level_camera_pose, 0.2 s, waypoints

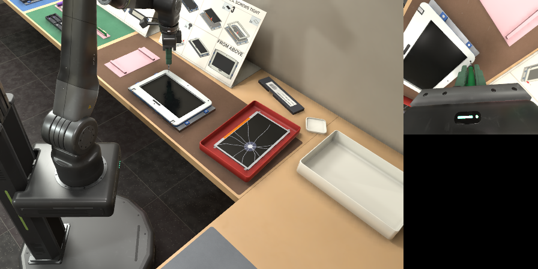R -80 816 1167, -1 100 0, -11 0 99, 17. Base. Camera 900, 4 72 69, 100 -5 0
R480704542499600500489500599017 B500500500

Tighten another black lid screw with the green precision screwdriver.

R480705542499600499424500565000
